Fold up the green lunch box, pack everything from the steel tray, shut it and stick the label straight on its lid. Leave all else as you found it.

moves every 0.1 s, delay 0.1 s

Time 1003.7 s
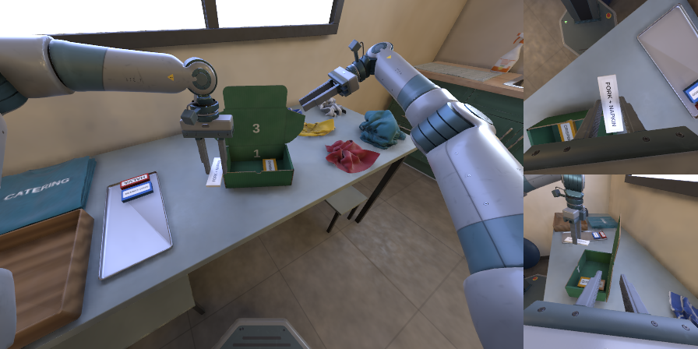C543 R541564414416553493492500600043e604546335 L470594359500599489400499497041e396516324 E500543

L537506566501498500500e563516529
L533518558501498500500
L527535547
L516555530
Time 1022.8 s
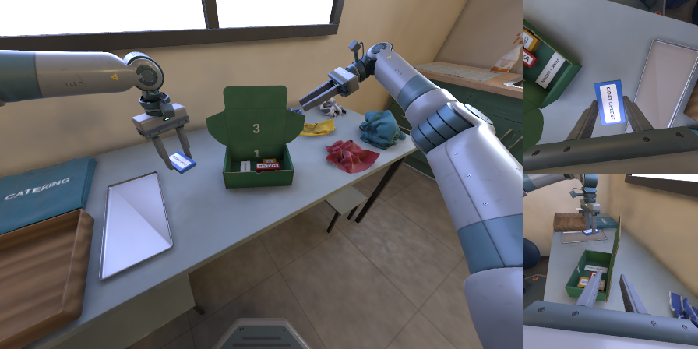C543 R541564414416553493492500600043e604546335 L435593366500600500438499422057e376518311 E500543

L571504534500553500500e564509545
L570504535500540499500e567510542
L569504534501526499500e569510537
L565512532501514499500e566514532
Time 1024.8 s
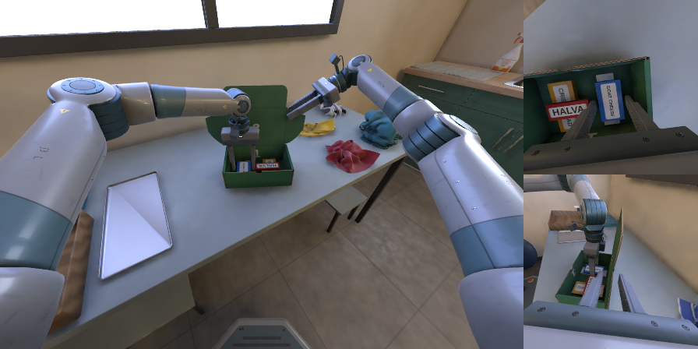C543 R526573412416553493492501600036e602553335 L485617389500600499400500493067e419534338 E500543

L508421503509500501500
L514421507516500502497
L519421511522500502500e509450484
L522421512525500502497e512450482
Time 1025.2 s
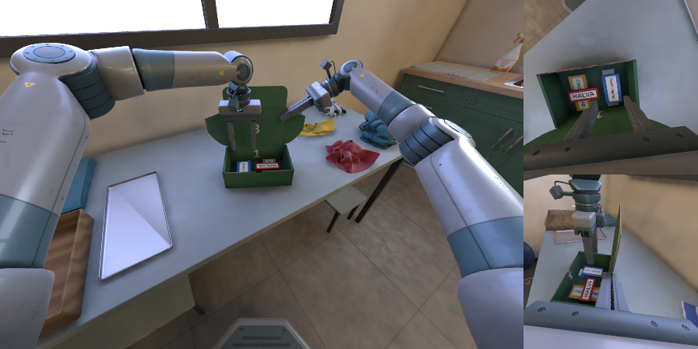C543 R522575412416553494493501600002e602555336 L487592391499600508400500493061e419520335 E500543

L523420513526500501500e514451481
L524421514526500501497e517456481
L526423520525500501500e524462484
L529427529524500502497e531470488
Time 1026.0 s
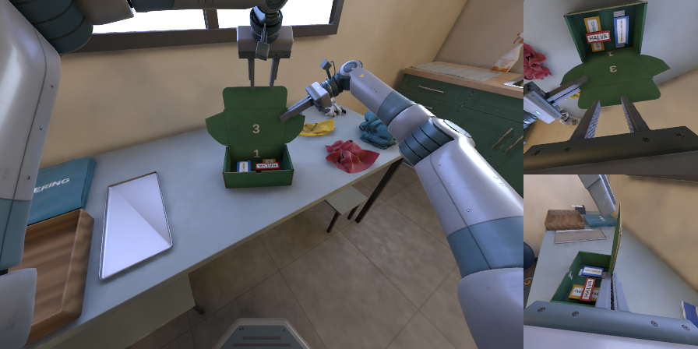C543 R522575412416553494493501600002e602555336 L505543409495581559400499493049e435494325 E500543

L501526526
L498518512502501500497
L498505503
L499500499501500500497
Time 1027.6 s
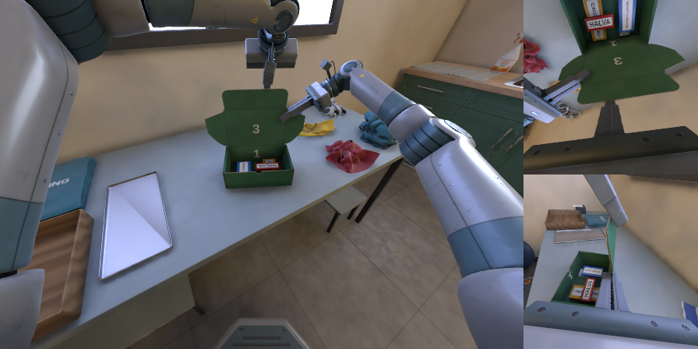C543 R522575412416553494493500600002e602555336 L508549413495576564400499493000e436496326 E500543

L501533471
L500538480
L500539490
L499535497
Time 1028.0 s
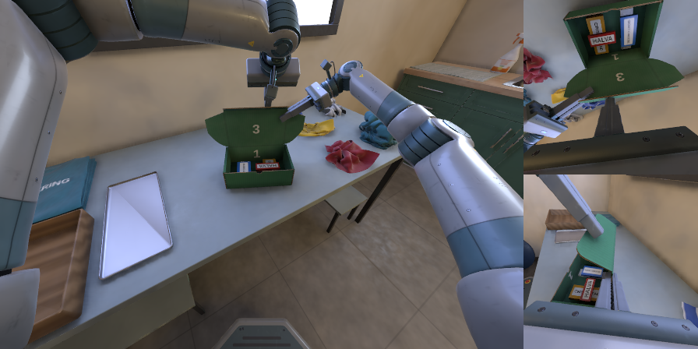C543 R522575412416553493492500600002e602555336 L509558401495576565400499493000e433497327 E500543

L499524500
hold
hold
hold
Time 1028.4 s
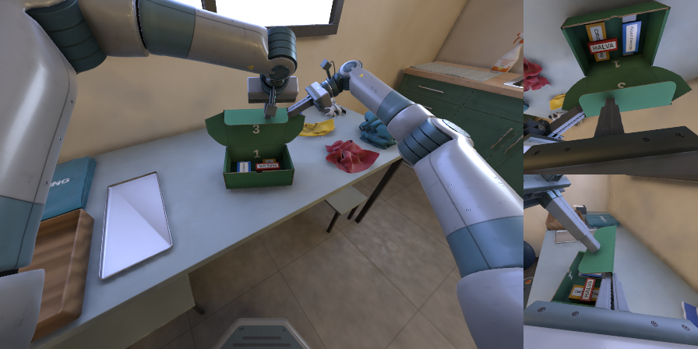C543 R522575412416553493492501600002e601555336 L509567400495576565400499493000e433501329 E500543

L497499498499499499500
L489486486498497498500e491490493
L477474472496492496510e481480485
L459473463491481490500
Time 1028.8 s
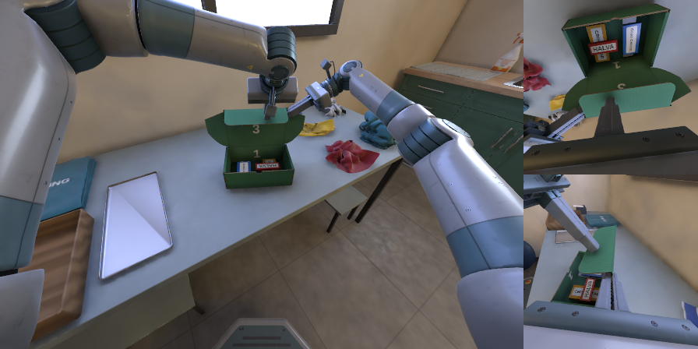C543 R522575412416553493492501600002e601555336 L508567399495577564400500492000e432500328 E500543

R499500499500501500524 L445483461485470483518
R499500499 L434493467481461478500
L429499475479458476509
L428499487478456476500e446516490
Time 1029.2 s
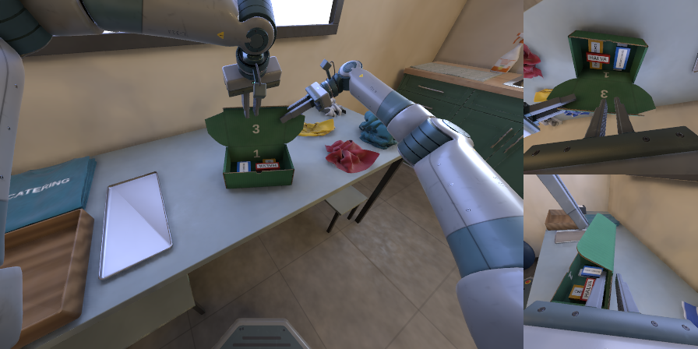C543 R522576412416553493493501600022e601555336 L495560388492584554405511469018e418495322 E500543

R502498498500499498500 L429500499478456476510e450520491
R515501499502499486500 L431500509478455476500e457524494
R530503500503498473504 L435501517479456476505e464527498
R538504501504499463500 L445505529480458477500e480530507
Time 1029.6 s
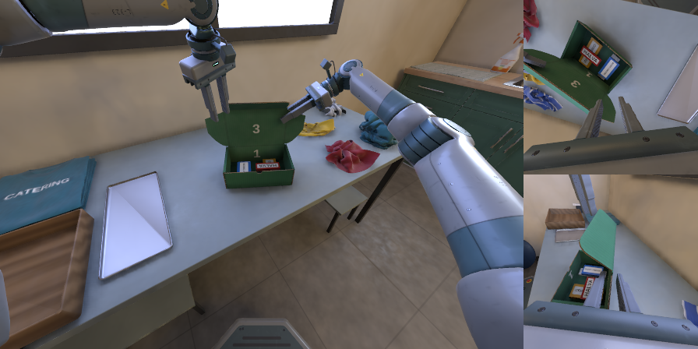C543 R523576412418557493492501600026e601554336 L469560385499597525444520420037e400500318 E500543

R539505501504499459500 L459511541481461478500e499532517
R536506501504499457500 L477523550484466481500
R532505502503500459500 L492534550487471485494
R522502501502500470500 L504543536492481491500
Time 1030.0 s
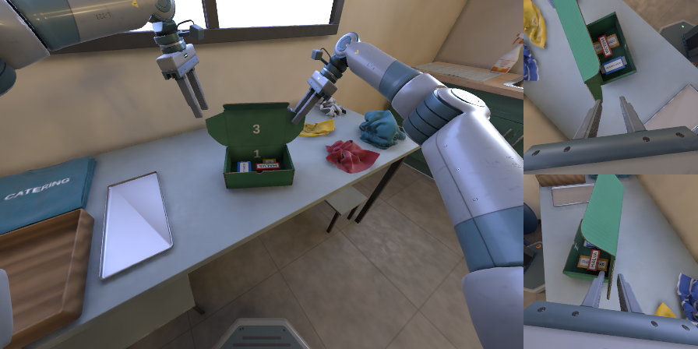C543 R536578413450587495491500600030e596538337 L453563397519598505491507401042e397511322 E500543

L510545520
L510533506
R501499497500500499470 L506517500501500500464
hold
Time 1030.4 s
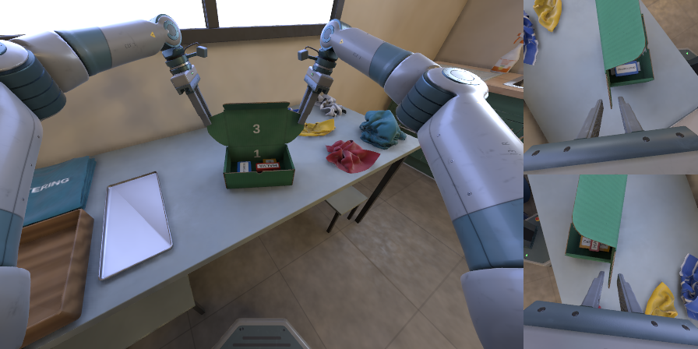C543 R541579414474597497491501600030e589531337 L454576406526596501508498400036e402521328 E500543

L501500499
hold
hold
hold
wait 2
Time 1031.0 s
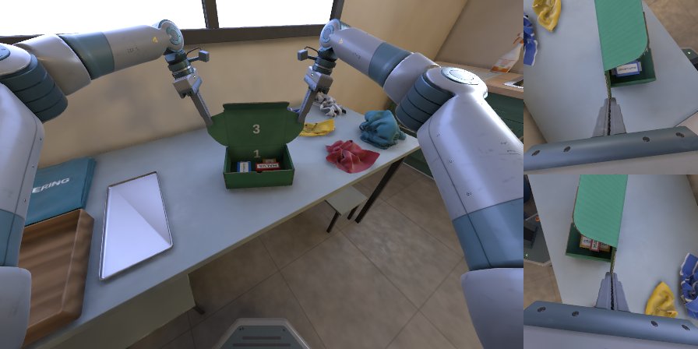C543 R541579414475597497491501600002e589531337 L455579407526596502508499400002e401521328 E500543

R499499491501515500500e520496494 L502500492500485500500
R498499484501531500500 L504500486500470500500
R496499477501544500500 L508500480501457500500e478476479
R492499475500549500500 L511500478500451500500e487469480
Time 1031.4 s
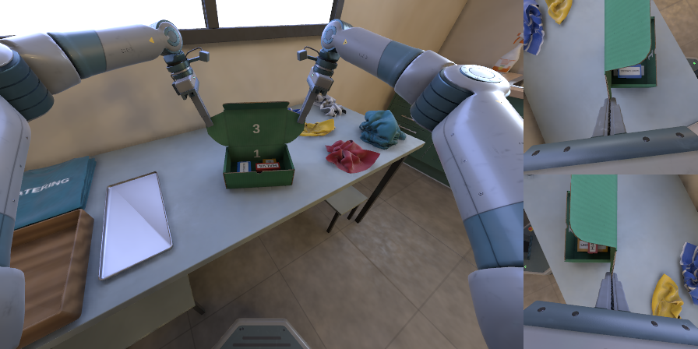C543 R541579411475597503512500599002e595530335 L455579404525597507528500404002e398520326 E500543

R489500477500551500500 L514500479500448500500
R485499479500551501500 L517500481499448500500
R483500481500551501500 L520500483499448500500
R480500483501551501500 L522500485500448499500
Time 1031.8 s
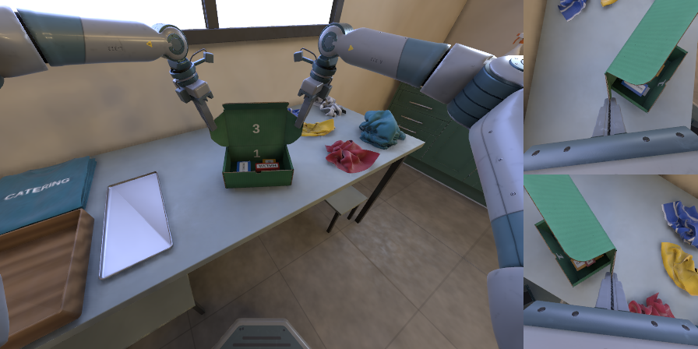C543 R538579404481597517566500575002e607526330 L460579398517596521577500436002e393508319 E500543

R478501485502552501500 L523501487502448499500e537465498
R477502485504551502500e481478500 L524502488504449499500
R478504485508548504500 L523504489508451498500
R481507485513542505500 L520507488513457497500
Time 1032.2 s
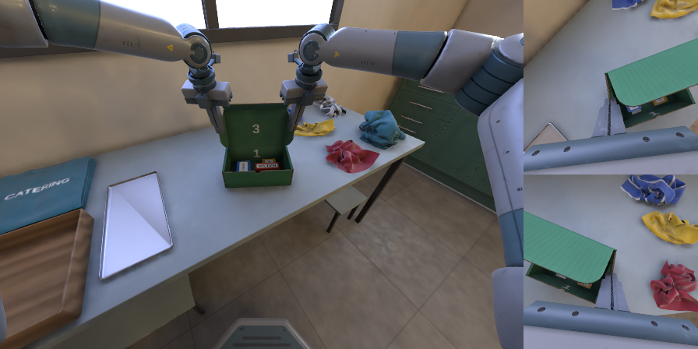C543 R531579399494596528597499524002e604518329 L468579394502595530600501492002e404496317 E500543

R489512482520526505500 L513512484520473498500e526475491
R498516480525510504500 L505516479525490500500e514479488
R504520479528499502500 L500519477528501503500e508486491
R506521480527495501500 L498521477527505504500e504501503
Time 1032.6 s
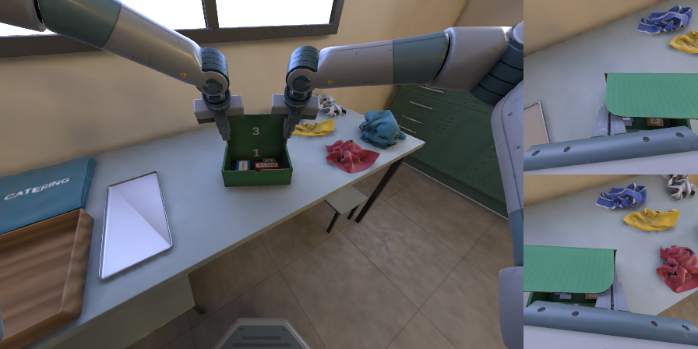C543 R527584393499586552600503496002e604513327 L472584389493585552598497520002e414486314 E500543

R505523481527495500500 L498523479526505505500e496525519
R505526484529496500500 L498526483528504504500e491553537
R503528486530498501500e502540513 L499527486529502504500e492574547
R502523489525498502500e497537513 L500522489525501502500e497571542
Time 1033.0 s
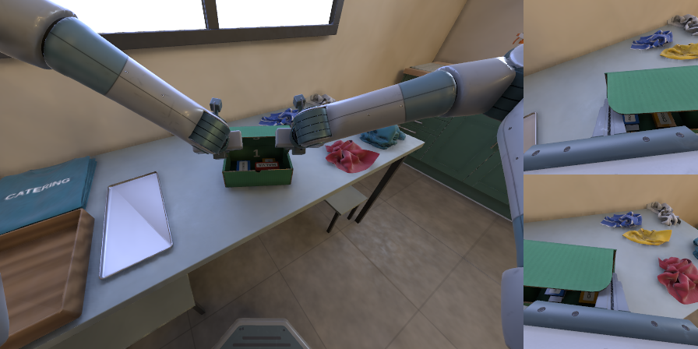C543 R528592387496564577600502504002e611519326 L471592383492563577599497512002e413491318 E500543

R501517492518499502500e495530511 L501515493518500501500e500557531
R501511495513499501500e496525508 L500510495512500501500e501542520
R498510494511499501500e484505509 L500508496510500501500e503535516
R498510495510499501500e460470508 L499508496510500501500
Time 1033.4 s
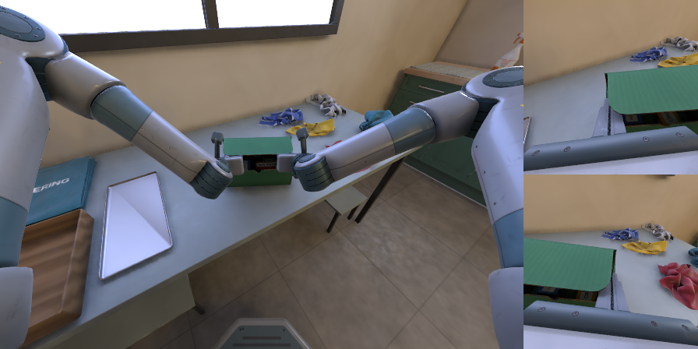C543 R529598384494546589600503505002e609529330 L471598380492545589599497510002e413511329 E500543

R500507497508499501500e455456505 L499507497508500501500
Re468466502
hold
hold
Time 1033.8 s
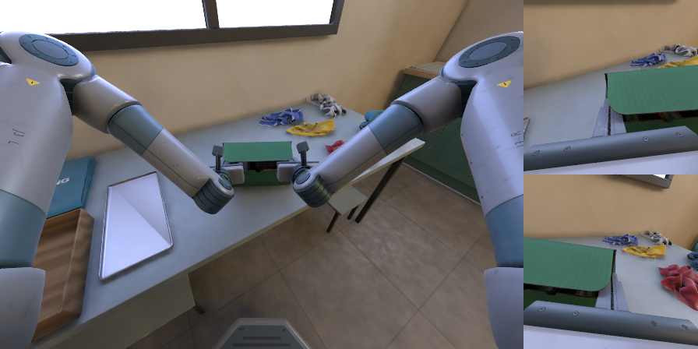C543 R529600384493538592600503506002e598520332 L471600379492537592599497510002e416519333 E500543

hold
hold
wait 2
L501499500
hold
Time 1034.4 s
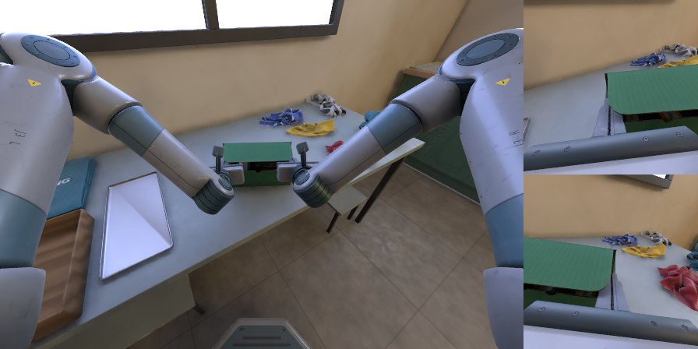C543 R529601384493538592600502506002e596519332 L471600380492537592599497510002e415519334 E500543

hold
hold
R500499499500500500518
hold
hold
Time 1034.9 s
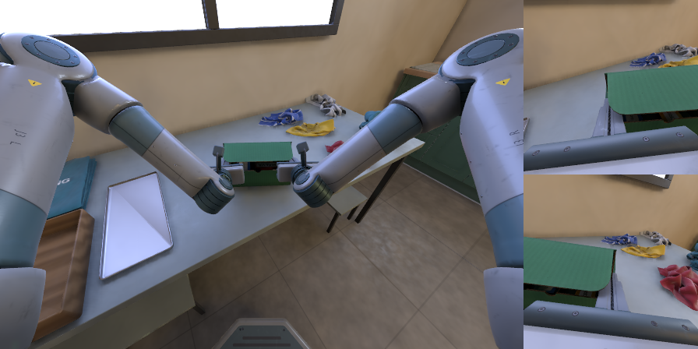C543 R529601384494538592600502506010e596519332 L471600380492537592599497510002e415520334 E500543

L500498499501500500500
R500498498
R501494487e511509499
R503487471500499500507e515509497 L500499499
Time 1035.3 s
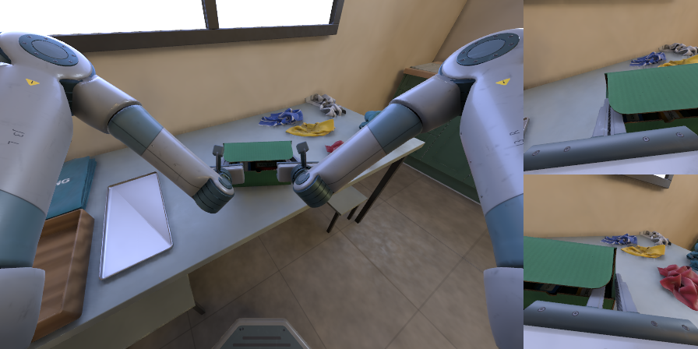C543 R529600384494538592600502506020e596519332 L472600380492538592599497510002e415519333 E500543

R517485472491499499500e534487481
R536485485480498496500e557468460
R543485499472493493508e573460443
R531482502472483489500
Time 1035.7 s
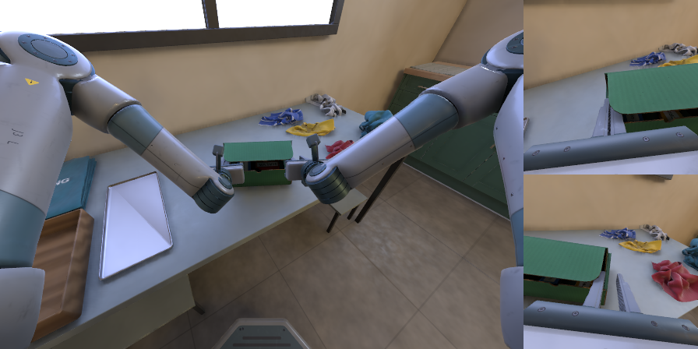C543 R537596377494550586600500507035e606515327 L472600380492538592599497510002e415519333 E500543

R515479501476473487509
R503477500482471488500
R498478500486474490500e496451465
R497481500488478492500e481451474
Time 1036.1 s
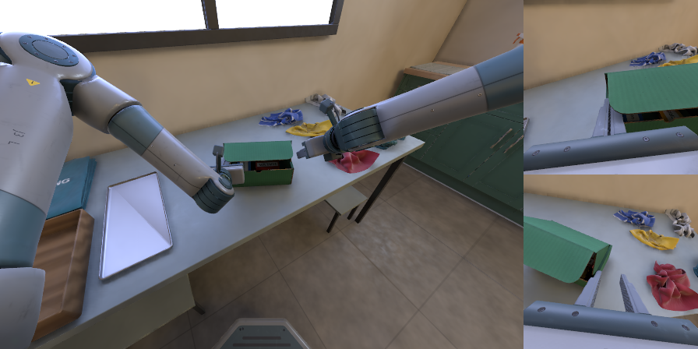C543 R542590378482573566593491535044e623501308 L471600380492538592599497510002e415519334 E500543

R497482500489480492500e473454479
R498482500490481492508e480470487
R498482501491481492500e495492496
R498483500490480491500e510514507
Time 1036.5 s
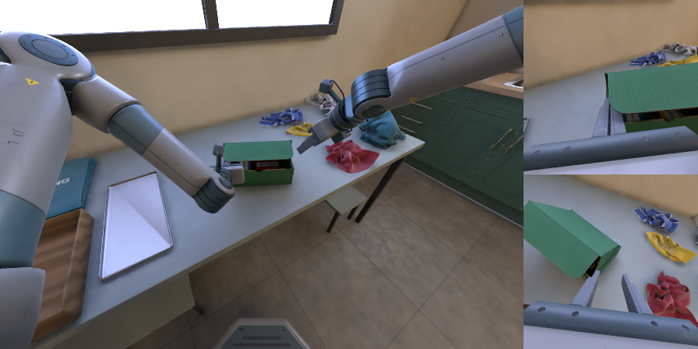C543 R542584378476582551581488557052e617485300 L472600380492538592599498510002e415519334 E500543

R498484498489479491500e516529515
R498484497488478491500e514535520
R492484497486474489509e500532528
R478483497482467486500
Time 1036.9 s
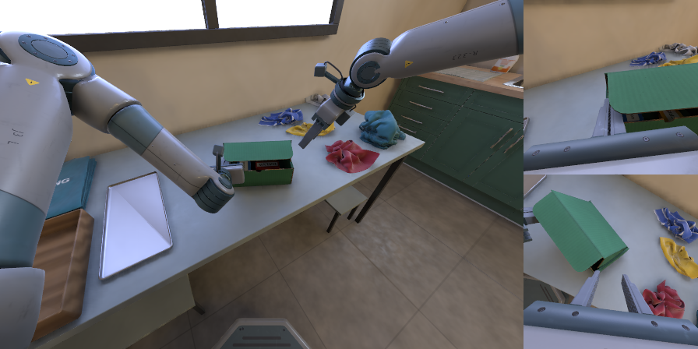C543 R541578379474590534564489576061e621491302 L471600380492538592599497510002e415519333 E500543

R460485496479460483507
R443489495477456482500
R433497494478457482505
R431507494480462484500
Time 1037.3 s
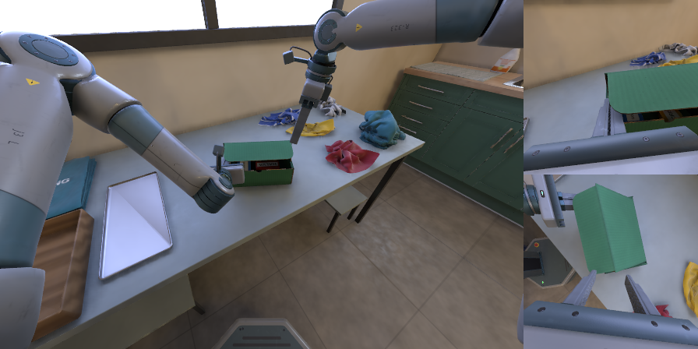C543 R528574378485599501523502597073e606498317 L472600380492538592599498510002e415519333 E500543

R436517494485471487500e399525536
R449526494491483492500
R464527495
R481519497
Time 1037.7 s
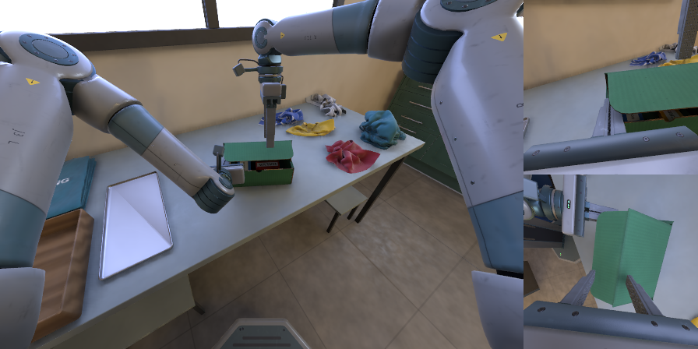C543 R508580376502598481492519598073e573505331 L472600379492538592599498510002e416519333 E500543

R493509499
hold
hold
hold
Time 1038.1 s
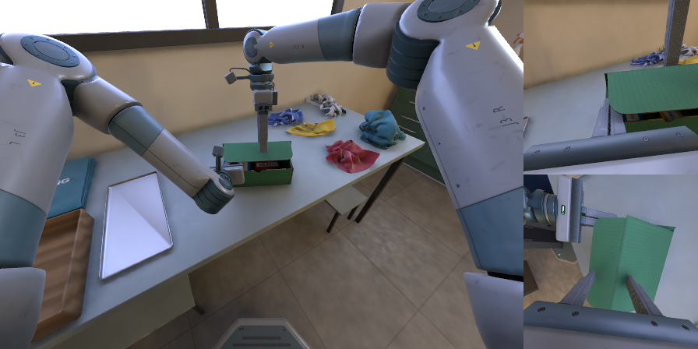C543 R505583376502598482492518598073e568507333 L471601379491538592599497510002e415520333 E500543

L502497500501501500518
hold
hold
hold
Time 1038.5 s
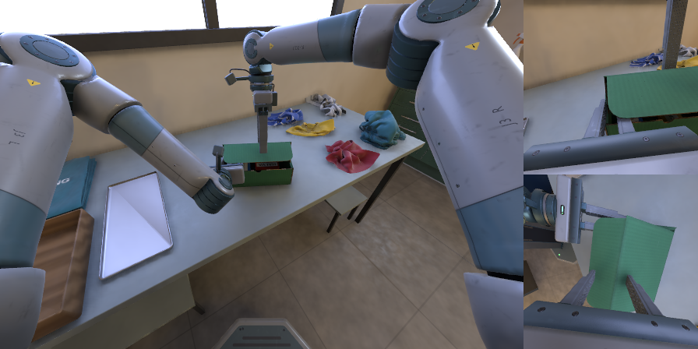C543 R504584376502598482492518598073e568508333 L472600380492537592599497510020e415519333 E500543

L500499497
L501494485
L501487470499500500507e505493498
L486485472490501501500e476474482
L465487485477502501500e438456456
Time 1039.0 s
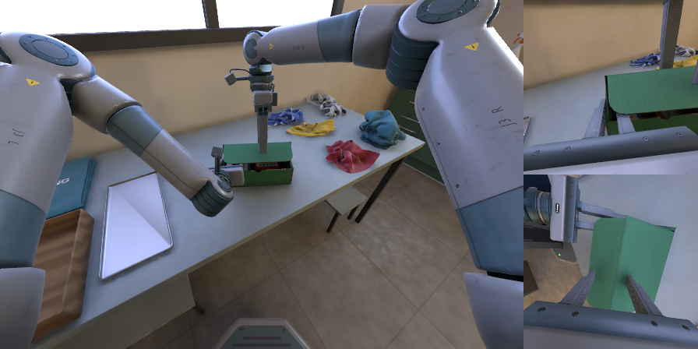C543 R504584376502598482492518598073e568508333 L472599376492538592599497510024e416519333 E500543

R502500498500500500500 L454488504468503499506e409459439
L461487519466504494500e411474438
L474484530467505490506e431490450
R501500500 L486481537469505488500e454505469
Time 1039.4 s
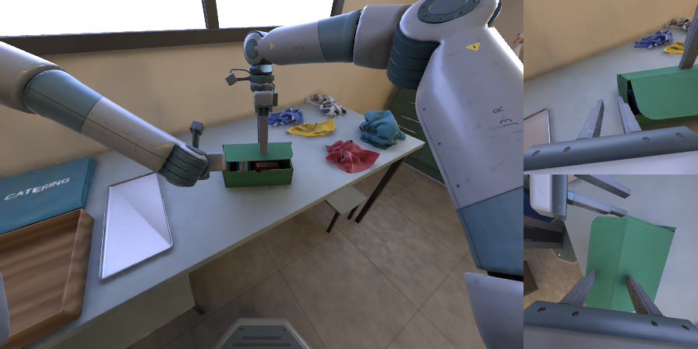C543 R505584376502598482492518598073e568508333 L459595375494563577600500508033e393506317 E500543

L493479540470505487500e472520489
L497481540471505487504e489528507
L511488543473505488500
L529497546477505490504
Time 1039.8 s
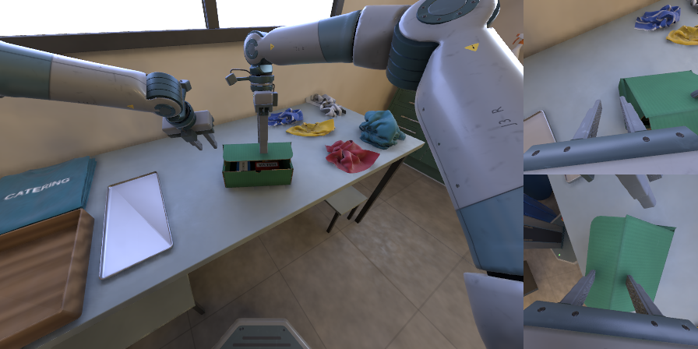C543 R505584376502598482492518598073e568508333 L455589388508587549599488505043e380510310 E500543

L547505549481504492500
R502499498 L556511548484504494500
L557513544486503495500
L554514539487502495500
